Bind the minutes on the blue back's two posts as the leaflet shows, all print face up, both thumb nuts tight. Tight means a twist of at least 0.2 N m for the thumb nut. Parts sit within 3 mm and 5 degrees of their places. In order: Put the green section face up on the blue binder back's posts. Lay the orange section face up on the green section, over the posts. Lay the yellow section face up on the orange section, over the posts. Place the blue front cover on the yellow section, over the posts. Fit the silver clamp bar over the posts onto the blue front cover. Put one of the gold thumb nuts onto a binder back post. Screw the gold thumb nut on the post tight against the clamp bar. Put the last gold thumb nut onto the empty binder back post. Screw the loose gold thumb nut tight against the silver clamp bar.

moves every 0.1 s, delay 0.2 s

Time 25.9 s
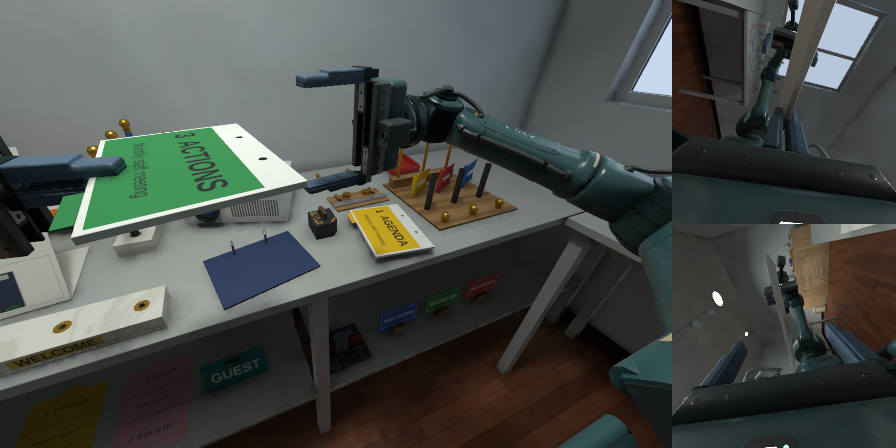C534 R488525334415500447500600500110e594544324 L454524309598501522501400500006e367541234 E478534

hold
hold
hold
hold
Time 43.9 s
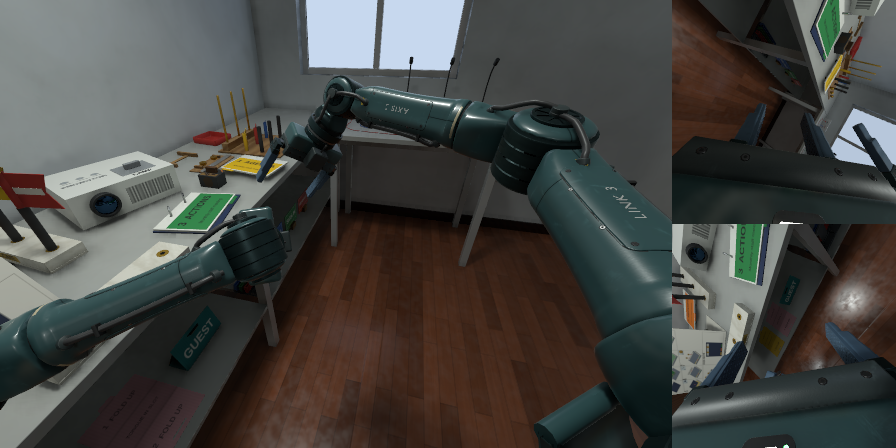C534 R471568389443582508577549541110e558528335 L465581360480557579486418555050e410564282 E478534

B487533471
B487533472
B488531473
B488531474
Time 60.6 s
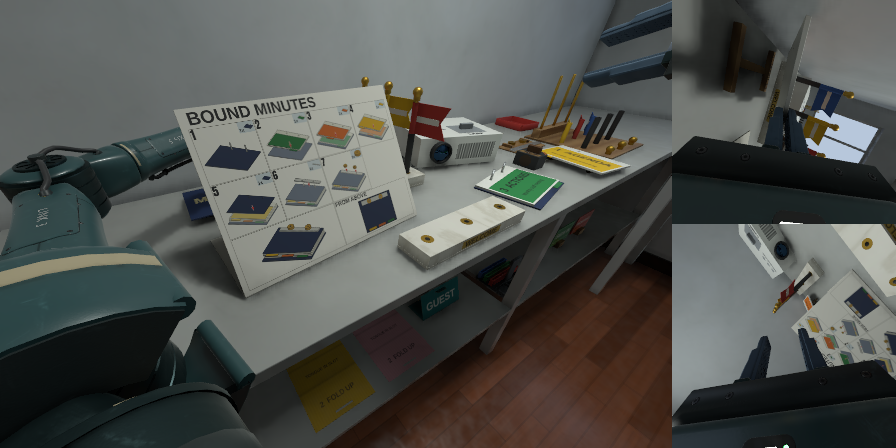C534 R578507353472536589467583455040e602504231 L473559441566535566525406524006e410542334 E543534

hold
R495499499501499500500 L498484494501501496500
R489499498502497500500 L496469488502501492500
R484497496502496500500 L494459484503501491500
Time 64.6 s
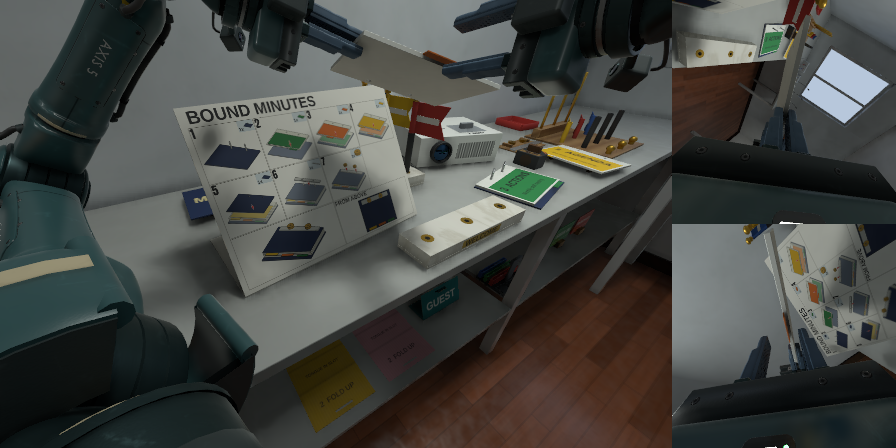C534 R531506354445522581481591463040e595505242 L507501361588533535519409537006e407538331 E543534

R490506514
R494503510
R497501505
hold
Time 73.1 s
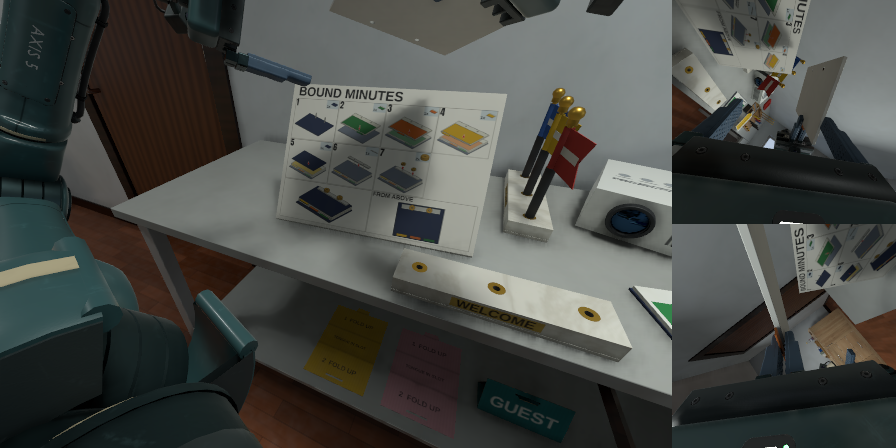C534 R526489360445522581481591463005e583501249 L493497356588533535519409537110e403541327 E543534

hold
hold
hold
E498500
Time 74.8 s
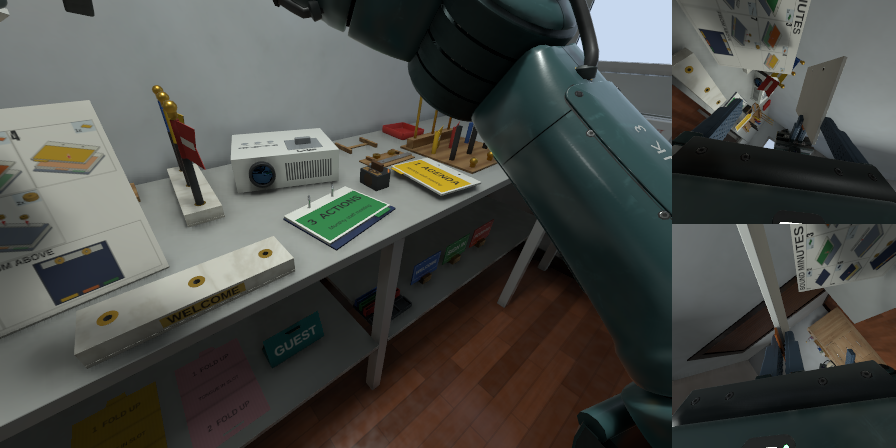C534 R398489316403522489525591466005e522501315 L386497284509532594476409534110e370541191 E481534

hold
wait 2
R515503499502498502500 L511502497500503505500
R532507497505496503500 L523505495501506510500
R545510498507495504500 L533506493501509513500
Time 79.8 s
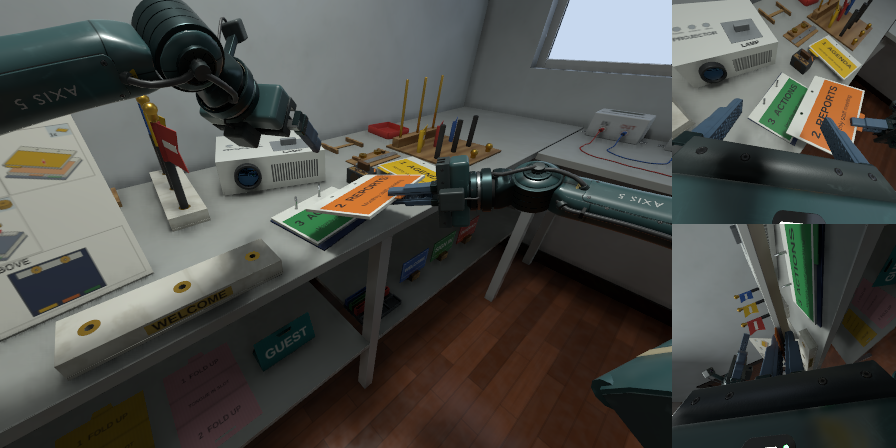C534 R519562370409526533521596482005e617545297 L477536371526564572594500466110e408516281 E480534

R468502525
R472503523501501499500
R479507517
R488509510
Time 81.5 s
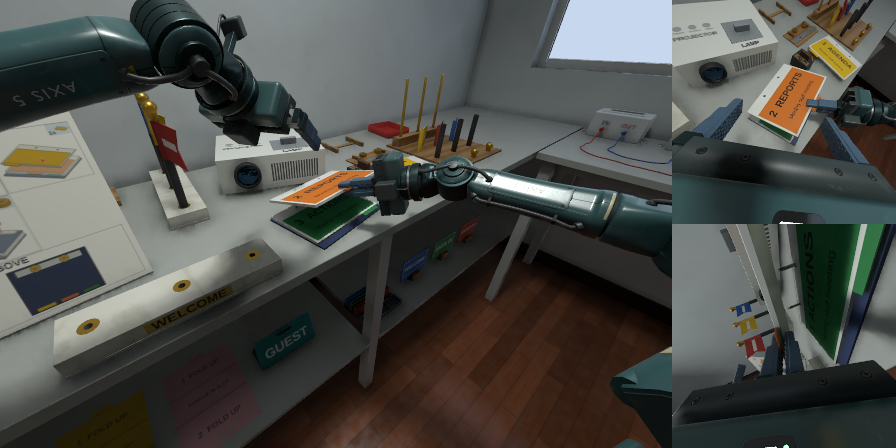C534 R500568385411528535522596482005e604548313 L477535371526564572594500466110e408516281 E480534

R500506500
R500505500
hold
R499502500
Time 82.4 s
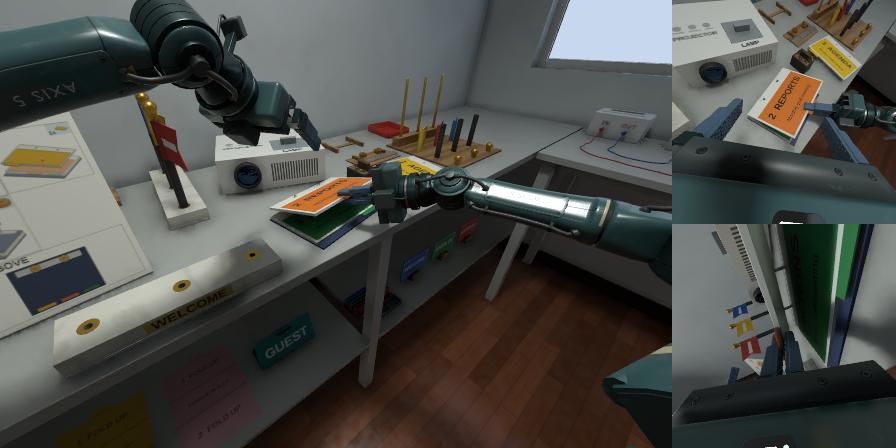C534 R500571384411528535522596482005e604550313 L477536371526564572594500466110e408516281 E480534

R499499500500499501540
R498499500500498501540
R497500500500498501540
R497501500500498500532
R499504499499498495500
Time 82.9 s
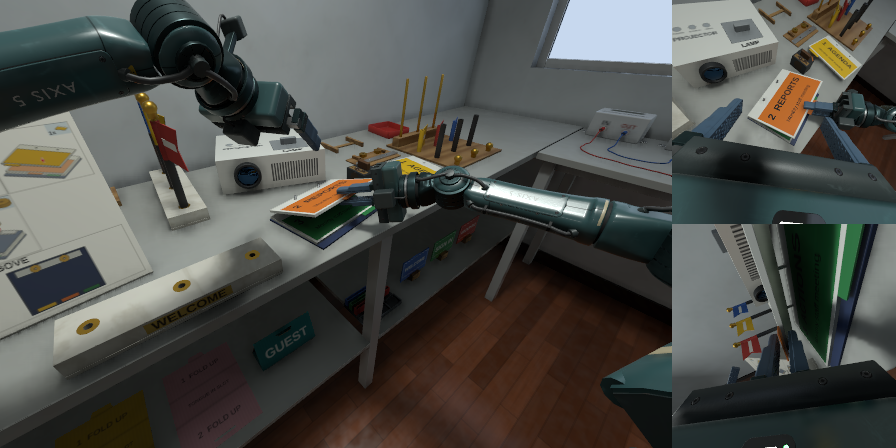C534 R499571385410527534522596482022e603550314 L477536371526564572594500466110e408516281 E480534

R501507498498498488500
R503509498498498484500
R504510498499499483500
R504510498499499484500
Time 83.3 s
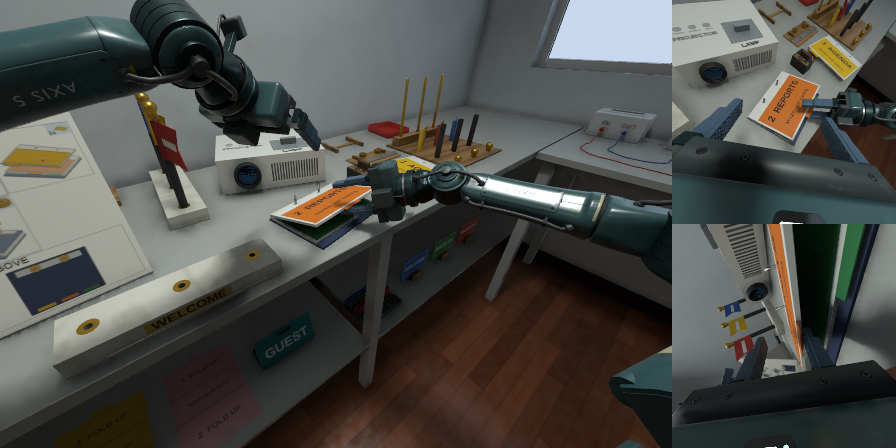C534 R499573384412535531530593481050e602547315 L477536371526564572594500466110e408516281 E480534

R505507498499499487500
R510504497499500492500
R513501495
R516498494
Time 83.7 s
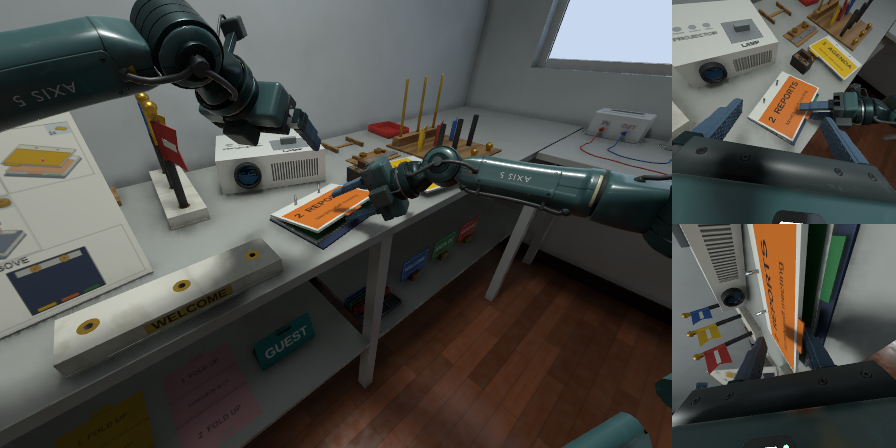C534 R501577383421555528551584481050e600541317 L477536371526564572594500466110e408516281 E480534

R516493494
R514481495
R511469496
R508468496
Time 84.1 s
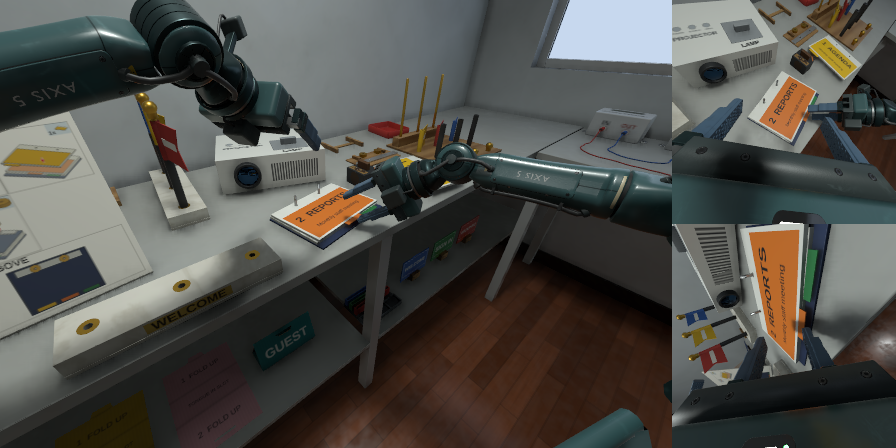C534 R508575381423557528553582480050e605540312 L477536371526564572594500466110e408516281 E480534

R506474497
R504482498
R502490499
hold
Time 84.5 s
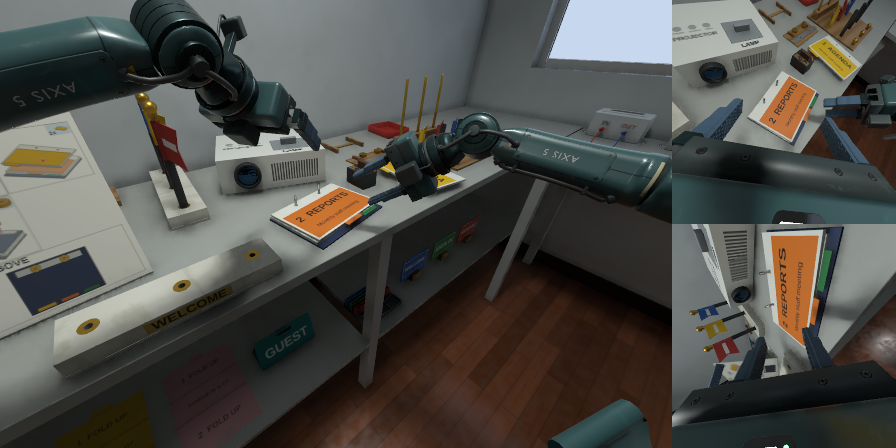C534 R511563379423557529553582480050e607537310 L477536371526564572594500466110e408516281 E480534

hold
hold
R501499504501502505495
R503498508501505510500
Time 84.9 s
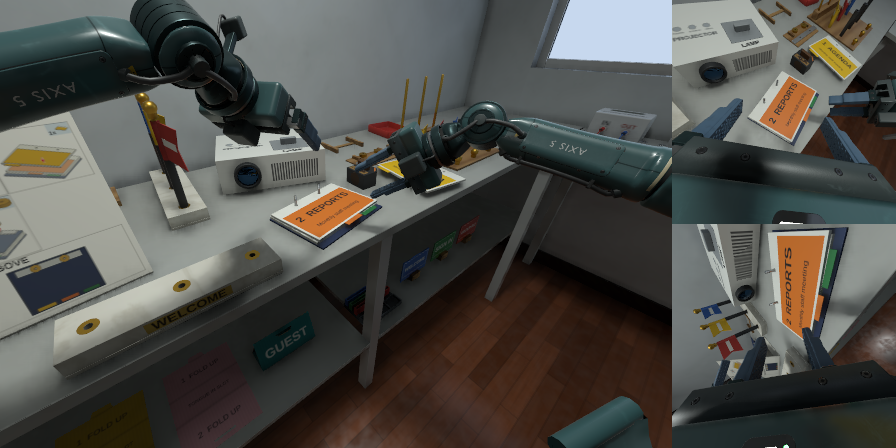C534 R512560379423557528553582480050e607537310 L477536371526564572594500466110e408516281 E480534

R505498511502507514500
R505497513503508516500
R506497514502510515500
R507497514502511514500
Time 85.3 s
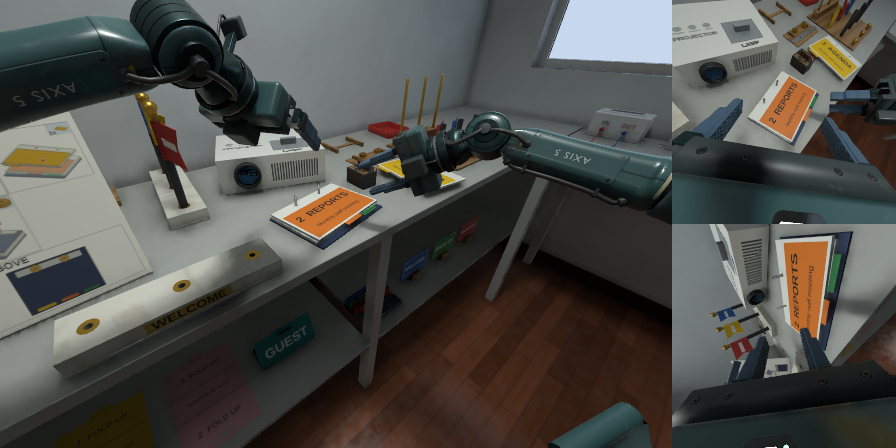C534 R513560383417543536538590479045e610541307 L477535371526564572594500466110e408516281 E480534

R507498514503511514500
R507498515503512514500
R507497514503512513500
R508497513503513513500
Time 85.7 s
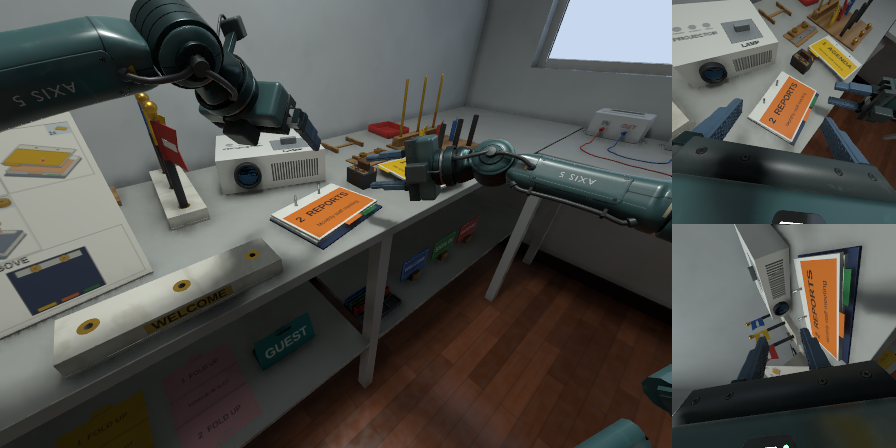C534 R516559388417526549516596478045e612543305 L477535371526564572594500466110e408516281 E480534

R509498514502514512500
R509499515502515510500
R509499515503516508500
R510499515503517505500
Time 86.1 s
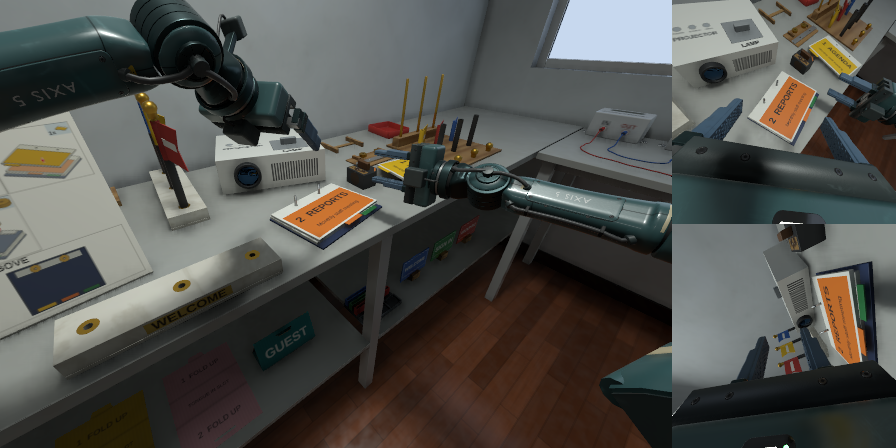C534 R520558396427507568491598481045e612548304 L477535371526564572594500466110e408516281 E480534

R510499516503518503500
R511500516503518501500
R512501515501518500500
R512501514500519500500
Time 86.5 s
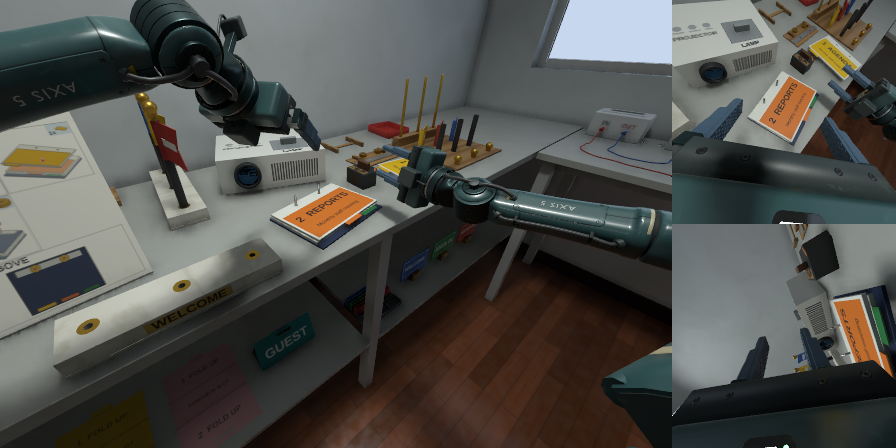C534 R524557402447498585480597489045e609548307 L477535371526564572594500466110e408516281 E480534

R511501514499519500500
R512502514498518500500
R512502513496518500500
R511502513495518499500
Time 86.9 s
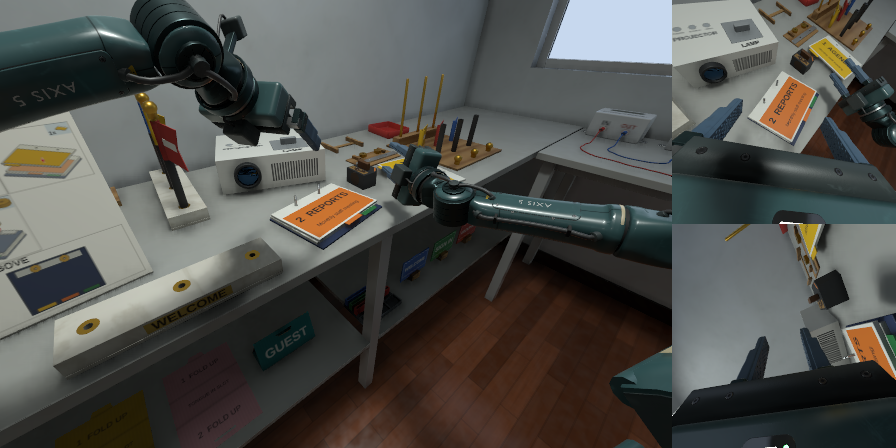C534 R528558408469499595479598494045e606548311 L477535371526564572594500466110e408516281 E480534

R510502512494517499500
R511502512493516499500
R511502511492516498500
R510503510492516497500
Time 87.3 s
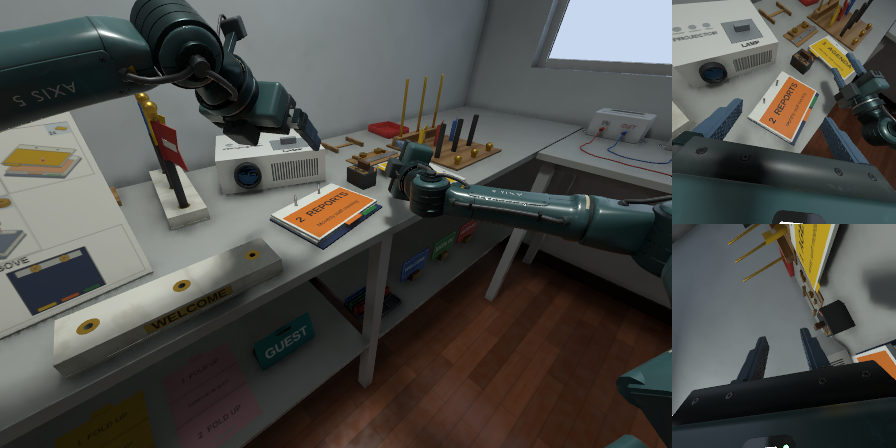C534 R534559414498507600478597493045e597547319 L477536371526564572594500466110e408516281 E480534

R509503509491516497500
R509503509490516498500
R509503508490515498500
R509503507490515498500
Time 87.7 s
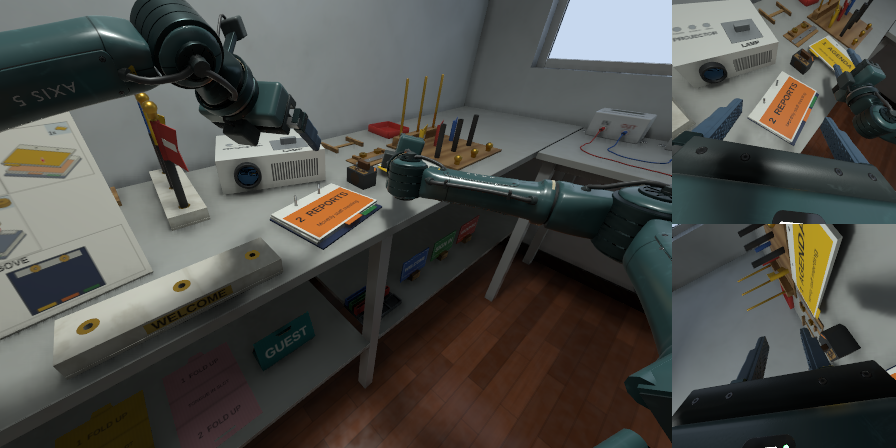C534 R539560419523519595480597485045e587546325 L477535371526564572594500466110e408516281 E480534

R509503506489515499500
R507503505489515500500
R507503505490515501500
R506503504491515503500
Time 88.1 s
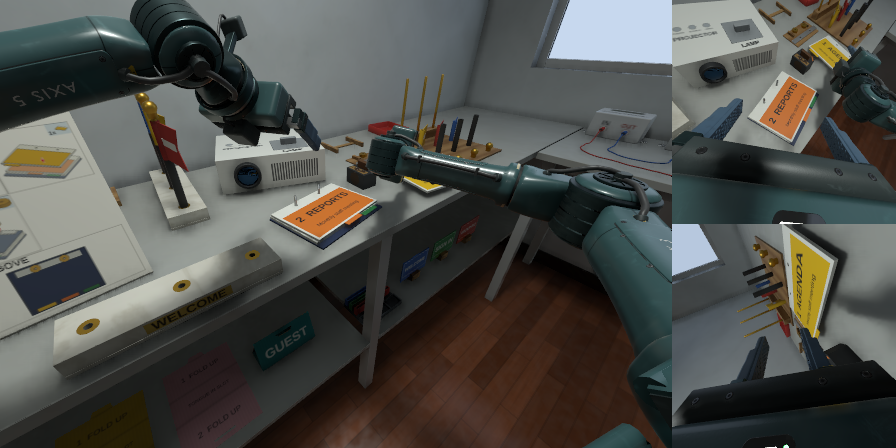C534 R543561422544533583478594474045e576544330 L477536371526564572594500466110e408516281 E480534

R505503502492514504500
R504503501492512504500
R503502501493510504500
R503502500495509503500
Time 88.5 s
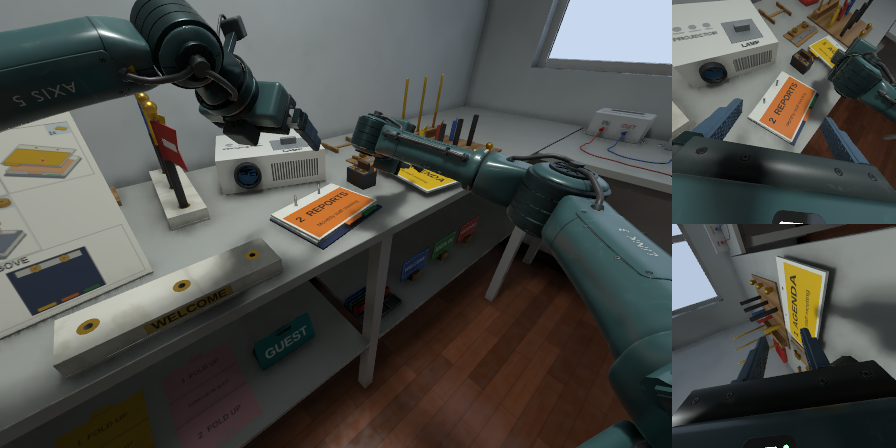C534 R545562423559546566468589468045e564543333 L477535371526564572594500466110e408516281 E480534

R502501500497506502500
R501500501498503501500
hold
hold
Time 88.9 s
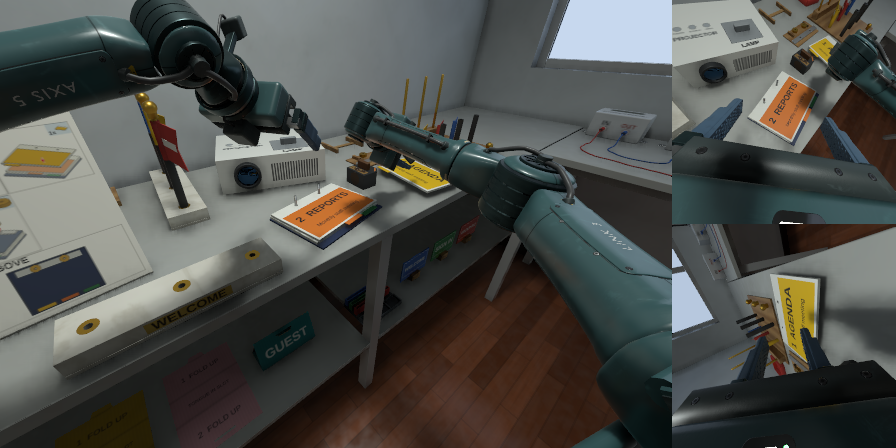C534 R546563424564552556460585466045e557541334 L477536371526564572594500466110e408516281 E480534

R499500500500500500500
R500501500
hold
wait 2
R502512503
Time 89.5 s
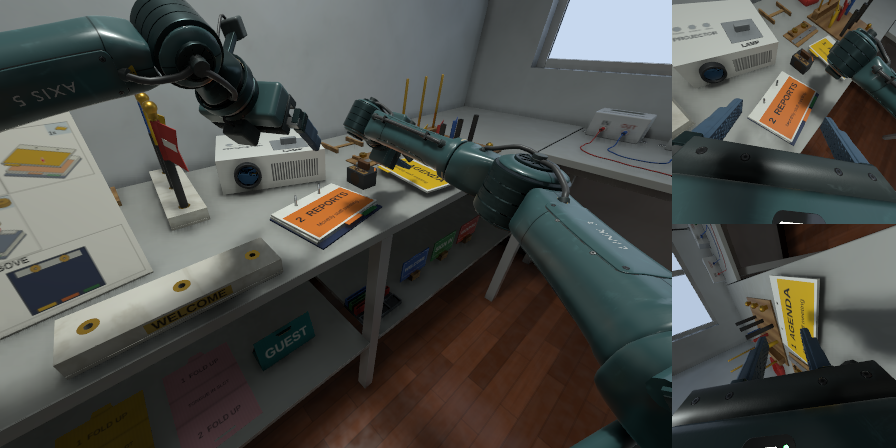C534 R546563424565553555460585466045e557541334 L477536371526564572594500466110e408516281 E480534

R505525506
R506532508
R506531508e495510501
R506526508
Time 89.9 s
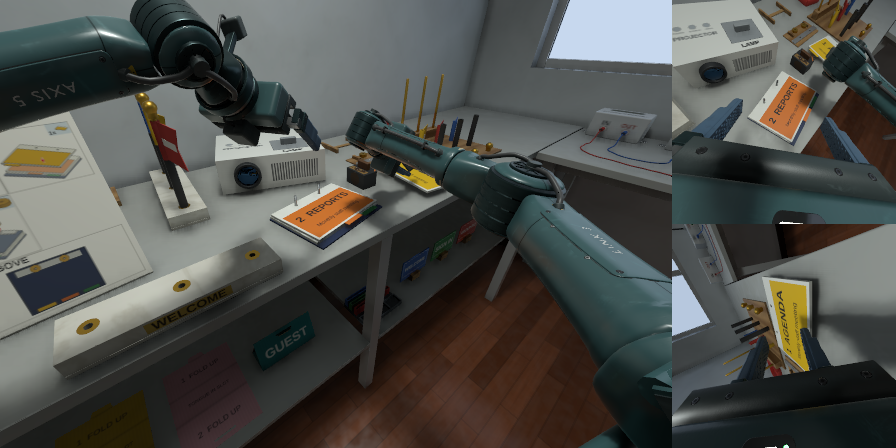C534 R548570425565553555460585466045e557544334 L477536371526564572594500466110e408516281 E480534

R508520508
R509512508
R509505508
R510503508
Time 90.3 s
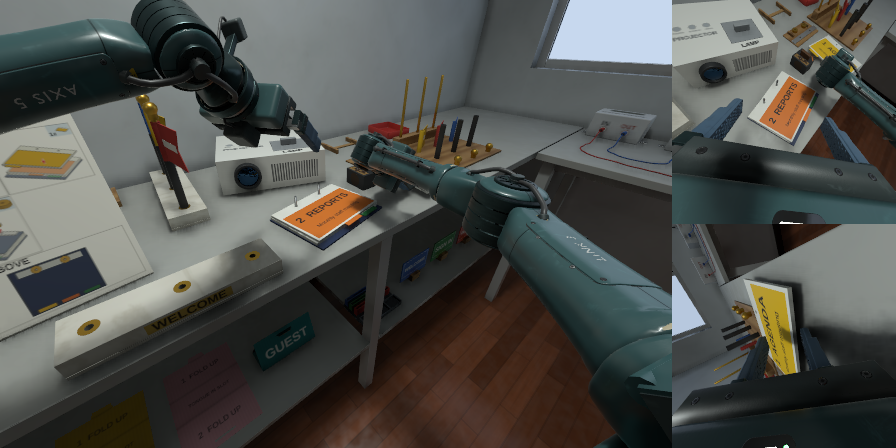C534 R551581429564553555460585466045e554549334 L477536371526564572594500466110e408516281 E480534

R509504507
R507504505
hold
hold
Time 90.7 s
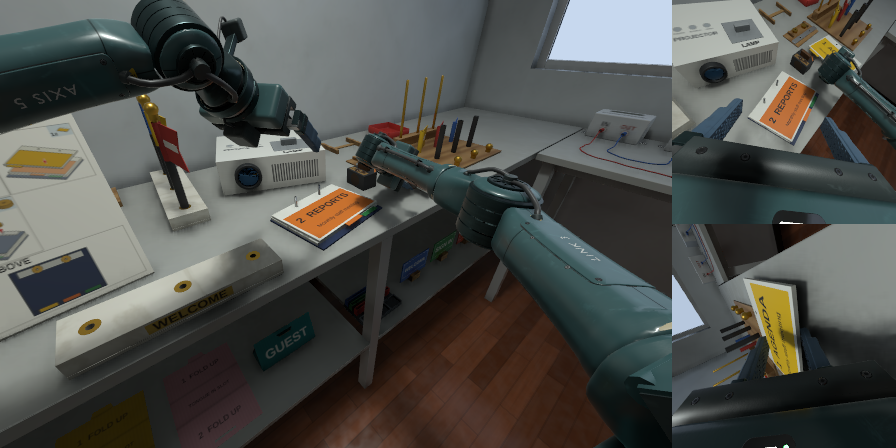C534 R553581432564553555460585465044e552549335 L477536371526564572594500466110e408516282 E480534

hold
R505504502500500499460
R505504502500500499460
R504503502501501500460
R500499500501500500466
hold
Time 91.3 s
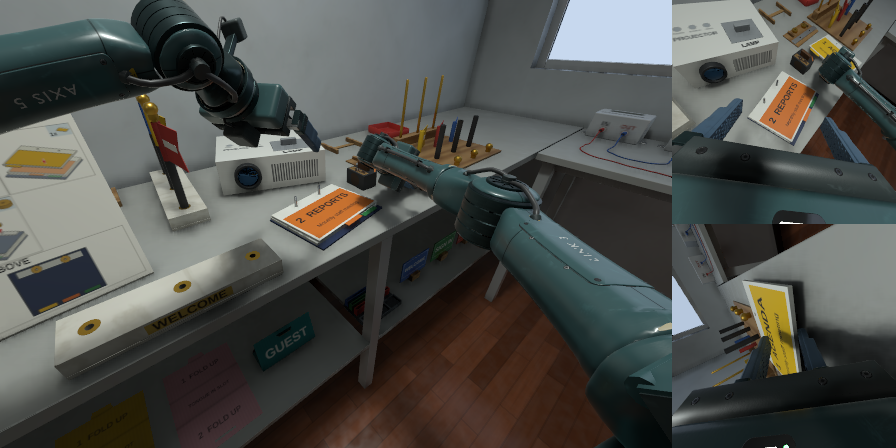C534 R554582432565553555460585465030e552549334 L477536371526564572594500466110e408516281 E480534

hold
hold
hold
hold
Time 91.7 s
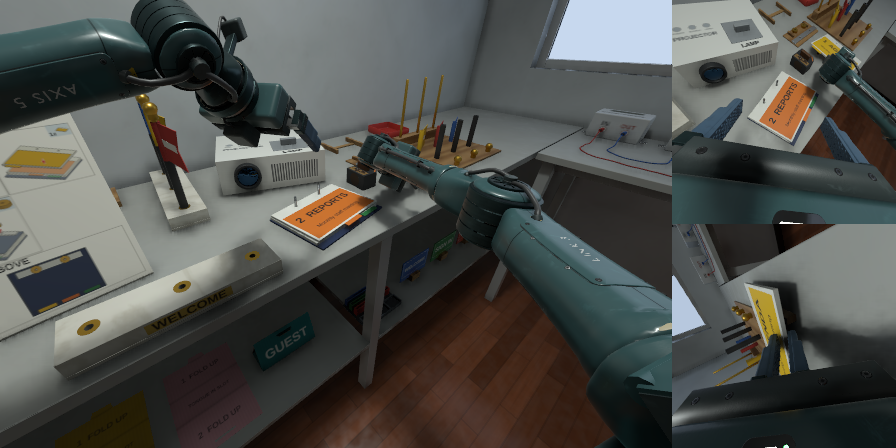C534 R554582432565552555460585466013e553549334 L477536371526564572594500466110e408516281 E480534

hold
R500492501502500497500
R500482501506500493500
R501478501508500491500
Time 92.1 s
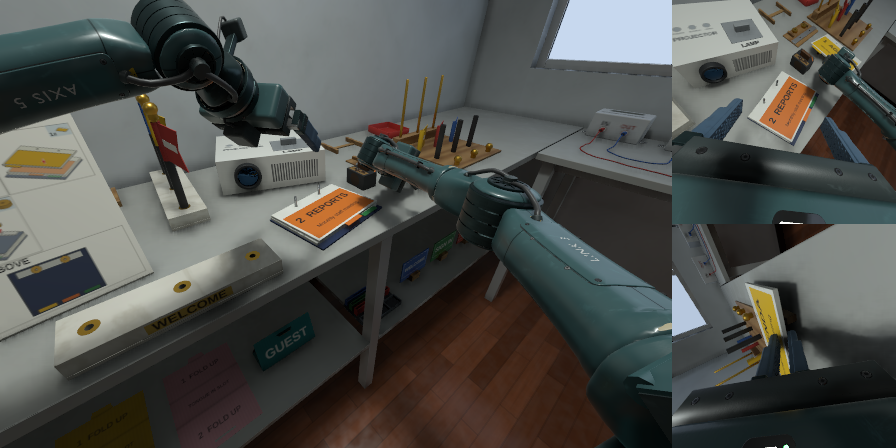C534 R554581432565551556461586467012e552549334 L477536371526564572594500466110e408516281 E480534

R501478500507500490500
R501473500504500493500
R500469500502499498500
R499476499502494500500
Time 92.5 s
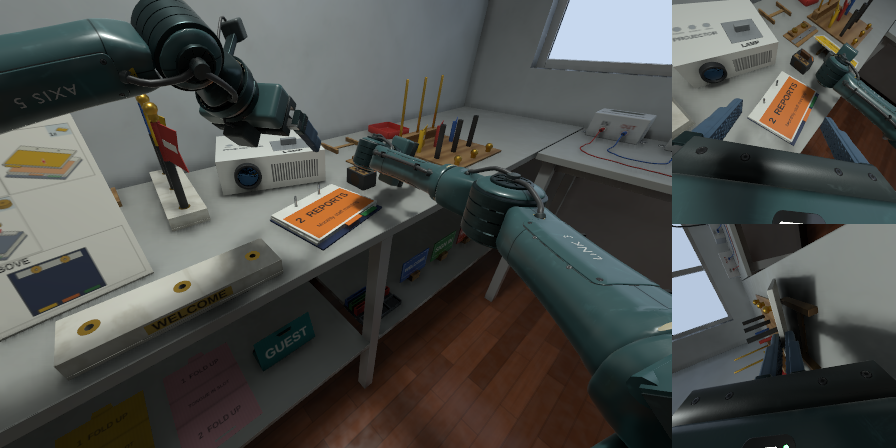C534 R554572432571535561473594477006e554547334 L477536371526564572594500466110e408516281 E480534

R498491498503489499500
R498498498504485499500e540498494
R496498497505484500500
R495497495505483500500
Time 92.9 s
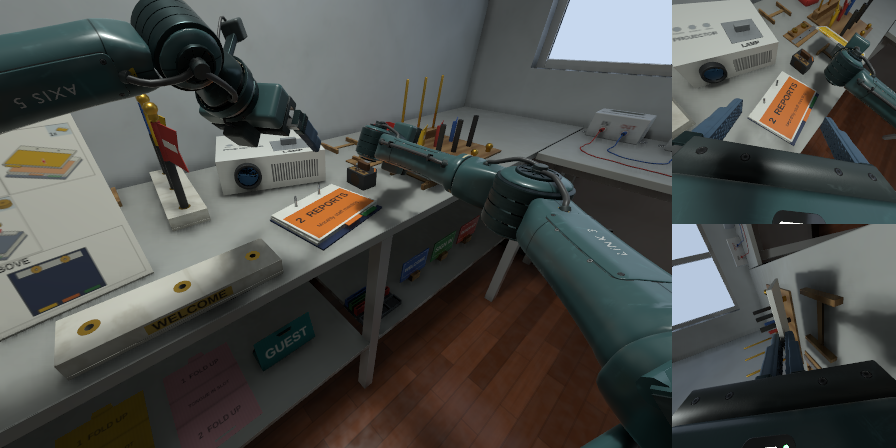C534 R554564432564532570477595478006e567544333 L477536371526564572594500466110e408516281 E480534

R494497493506483500500
R494498492506484501500
R494498491506484501500
R494497489506483501500
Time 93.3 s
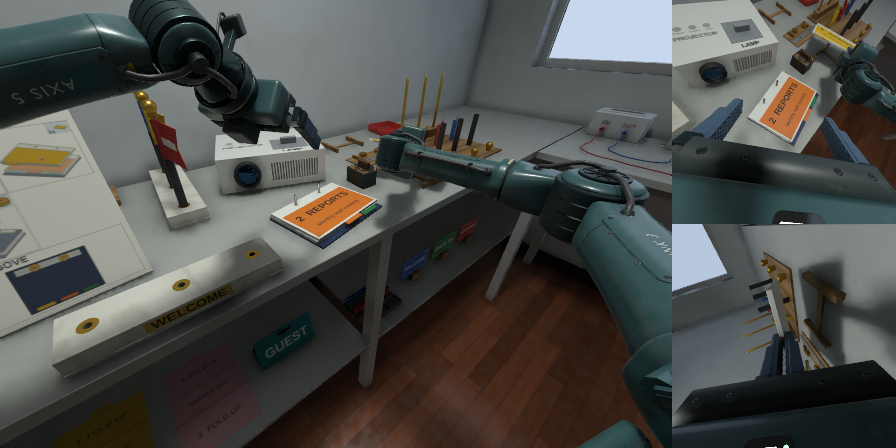C534 R551563429543526586482596480006e583544328 L477535371526564572594500466110e408516281 E480534

R493497487506483502500
R493497486506483502500
R493497485506483502500
R492496484506483502500
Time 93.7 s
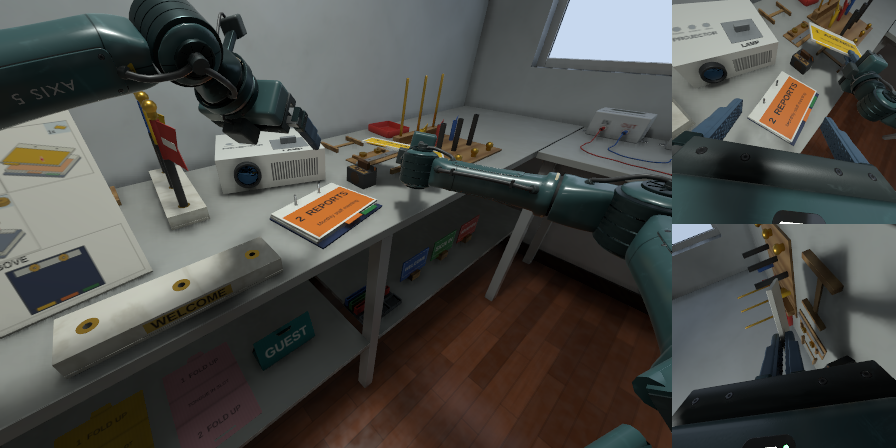C534 R548562424519520596484597483006e596546320 L477535371526564572594500466110e408516281 E480534

R492497483505484502500
R492497482505484501500e521496480
R492497481504483501500e519496480
R492497480503483501500
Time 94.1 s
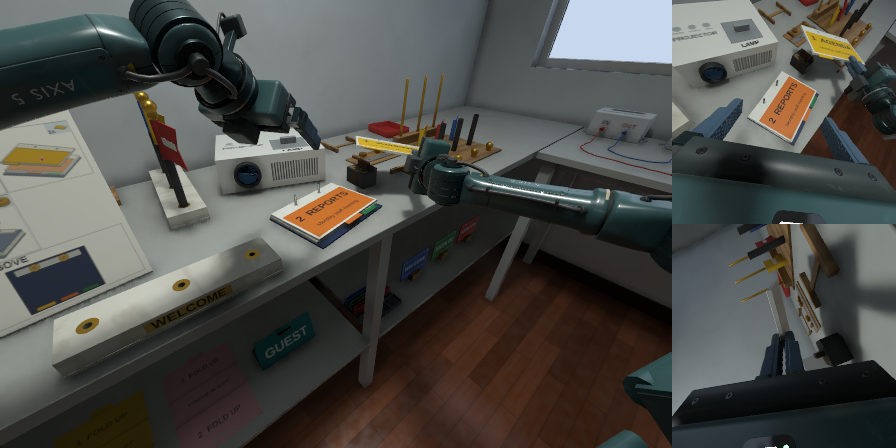C534 R545561416492512599485598487006e606546311 L477535371526564572594500466110e408515281 E480534

R492498479503483500500
R492497478503483500500
R492498478502482499500
R492499478501483498500
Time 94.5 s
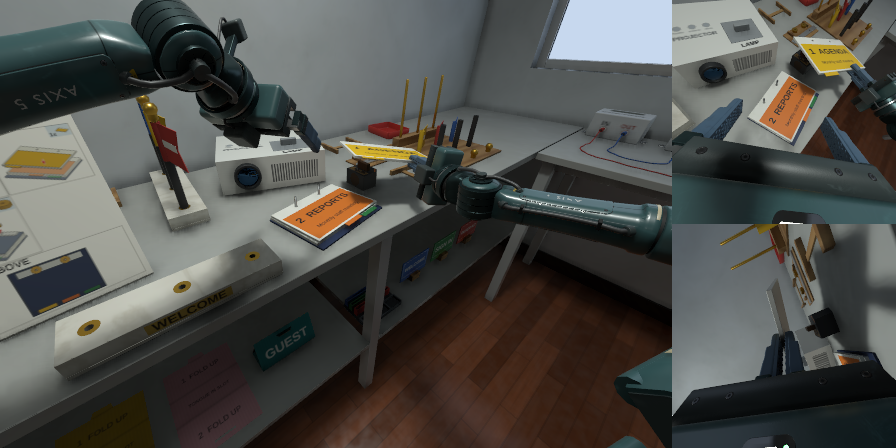C534 R541561407466508594488598487006e614546302 L477536371526564572594500466110e408516281 E480534

R491499477500483497500
R491499476500483496500
R492499476499483496500
R493499475498483495500
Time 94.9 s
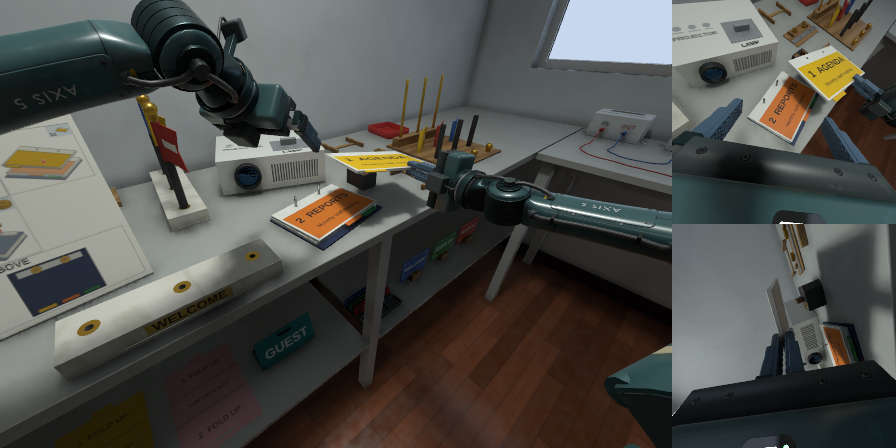C534 R538561397443509582495599486006e618545295 L477536371526564572594500466110e408516281 E480534

R493499476498484494500
R493498478498485493500
R494499479498487493500
R495499482499489495500
